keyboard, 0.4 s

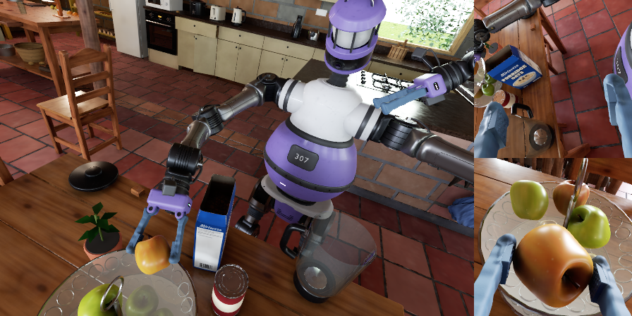R -104 458 282, -13 50 -86, -97 10 21, 75. L 416 201 593, -73 66 14, 37 22 90, 100. Camera 1525, 8 58 81, 99 -14 0

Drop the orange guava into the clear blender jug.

R> d60 r49 w29 i6 q5 j1 x3
